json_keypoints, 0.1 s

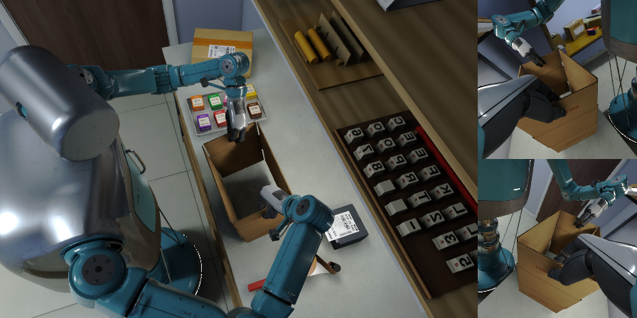R 432 -147 285, -18 -2 -98, -8 100 0, 0, tips 16 38 124, 21 51 126, 5 52 124. L 423 116 286, -17 -2 -98, -7 100 -1, 0, tips 15 -42 124, 21 -55 125, 4 -56 126. Base. Camera 229 -423 1161, 19 45 -87, 95 -32 4
{"right": {"points": [453.8, -144.4, 402.5, 433.0, -156.6, 284.5, 431.4, -136.6, 284.5], "thumb": [15.6, 37.9, 123.8], "index": [21.2, 50.8, 125.6], "middle": [4.8, 52.0, 124.3]}, "left": {"points": [443.9, 119.3, 404.0, 422.2, 126.4, 285.7, 423.7, 106.4, 285.9], "thumb": [15.5, -42.1, 124.2], "index": [21.1, -54.9, 124.7], "middle": [3.8, -55.6, 125.5]}, "base": [0.0, 0.0, 0.000]}

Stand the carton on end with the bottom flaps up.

{"right": {"points": [485.9, -140.7, 386.1, 445.9, -154.4, 273.3, 444.3, -134.4, 273.2], "thumb": [17.5, 56.5, 116.4], "index": [19.6, 36.9, 119.5], "middle": [4.8, 49.9, 123.2]}, "left": {"points": [473.7, 122.9, 387.7, 432.8, 129.0, 274.6, 434.5, 109.1, 274.7], "thumb": [17.5, -61.0, 116.3], "index": [20.2, -44.0, 120.1], "middle": [4.6, -48.6, 122.4]}, "base": [-0.1, 0.1, 0.000]}
